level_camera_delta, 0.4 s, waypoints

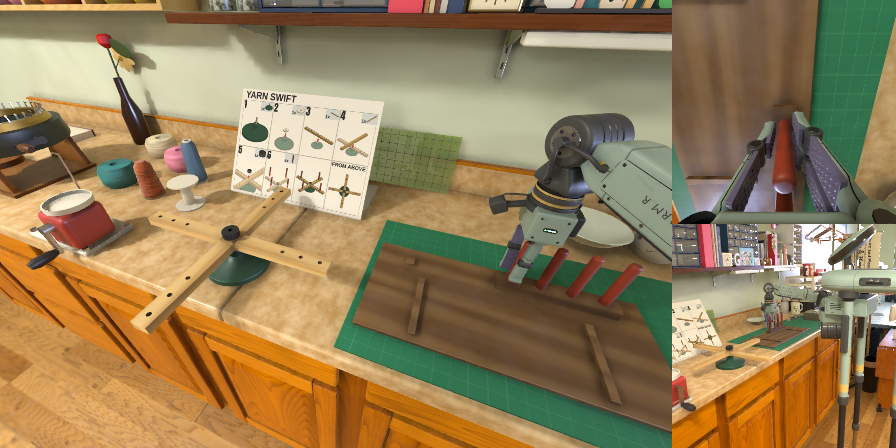R 339 386 370, 0 100 0, 37 0 93, 21. Base. Camera 447, 0 61 80, 100 0 0

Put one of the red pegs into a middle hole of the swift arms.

R500500500500501500488 B500500500
